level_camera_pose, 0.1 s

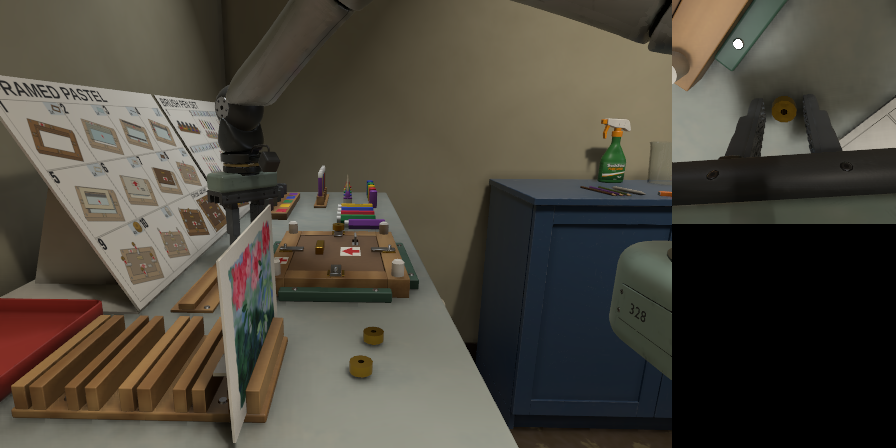R -155 206 725, 0 100 0, -71 0 -71, 32. Base. Camera 219, 0 23 97, 100 0 0
R461551431500600500429500429032 B500500500

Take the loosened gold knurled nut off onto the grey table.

hold
